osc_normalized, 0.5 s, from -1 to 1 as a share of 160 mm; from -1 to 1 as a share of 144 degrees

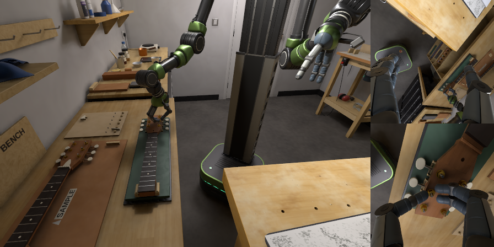R 587 -235 53, 14 -5 -99, 93 -33 15, 12, tips 0 -15 129, 12 13 130, -12 14 130. L 441 323 348, 27 -9 -96, 91 -31 29, 126, tips 0 75 145, 12 -74 147, -12 -74 147. Base. Camera 1137 335 557, -67 -49 -56, -58 81 -2

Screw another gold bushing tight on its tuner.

[-0.042, -0.007, -0.002, 0.002, 0.001, 0.435, 0.81, 0.000, 0.000, 0.000, 0.000, 0.000, 0.000, 0.000, 0.000, 0.000, 0.000, 0.000, 0.000, 0.000, 0.000, 0.000, -1.00, 0.000, 0.000, 0.000, 0.000, 0.000, 0.000, 0.000, 0.000, 0.000, 0.000, 0.000, 0.000]
